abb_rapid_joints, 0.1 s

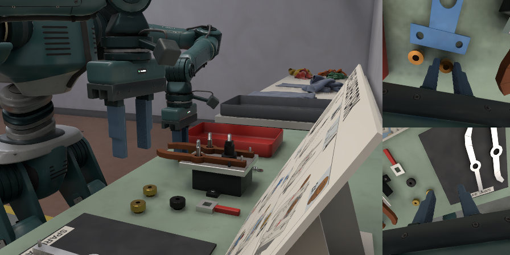R joints 95 56 -92 104 -86 92 -123, 453 -267 152, -1 0 -100, -16 -99 0, 41. L joints 83 33 -103 117 -103 78 -95, 358 89 22, 0 0 -100, -1 -100 0, 24. Torso joints 425. Base. Camera 727 -672 294, -40 89 -24, 92 40 -2
T_ROB_R: MoveAbsJ [95.0,56.2,-92.1,103.9,-86.5,91.8,-123.2], vmax, fine, tool0;
T_ROB_R: g_MoveTo 40.8;
T_ROB_L: MoveAbsJ [82.7,32.7,-102.8,116.7,-103.4,77.9,-94.7], vmax, fine, tool0;
T_ROB_L: g_MoveTo 23.7;
Set_torso [424.9];
Set_base [0.0,0.0,0.0];

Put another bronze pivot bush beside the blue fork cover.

T_ROB_L: MoveAbsJ [82.6,32.7,-102.9,116.7,-103.5,77.8,-94.7], vmax, fine, tool0;
T_ROB_L: g_MoveTo 38.7;
Set_base [0.0,-0.2,0.0];
